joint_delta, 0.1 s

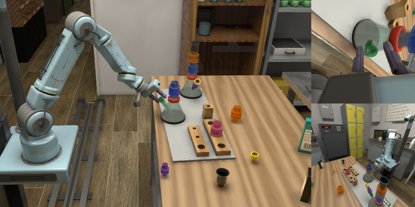R joints -35 30 -2 119 -118 32 61, 564 233 87, 74 -4 -67, 61 -37 70, 39. Torso joints 482. Base. Camera 467 -1154 869, 5 86 -50, 100 -5 2

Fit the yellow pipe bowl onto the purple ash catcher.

R488466500524531503474500 B500500500
